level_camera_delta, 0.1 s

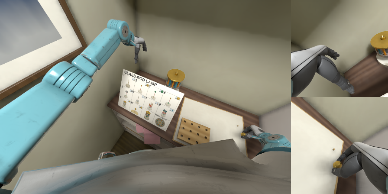R 660 678 167, 0 100 0, 61 0 79, 12, tips 15 27 124, 15 65 126, 6 43 74. L -29 345 557, 10 99 12, -47 15 -87, 96, tips 15 12 123, 21 -106 124, 4 -106 125. Base. Camera 701, 0 82 57, 100 0 0

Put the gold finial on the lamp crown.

R500500500500499501498t500502500i500497500m500500500 L500500500
